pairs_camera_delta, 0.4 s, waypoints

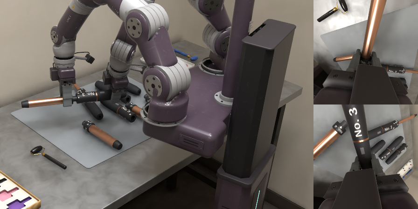R -148 -32 1778, -20 60 77, -29 -79 54, 34. L -299 -14 1723, -3 92 40, -35 -39 85, 34. Base. Camera 1814, 7 -87 -49

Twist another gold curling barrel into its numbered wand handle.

R: position x=+0 y=+0 z=+0 rotation rx=+0.0 ry=+0.0 rz=+0.1 grip=-34 | L: position x=+5 y=-2 z=+1 rotation rx=+0.0 ry=+0.0 rz=+0.0 grip=-34 | base forward=+0 left=+0 turn_left=+0.0
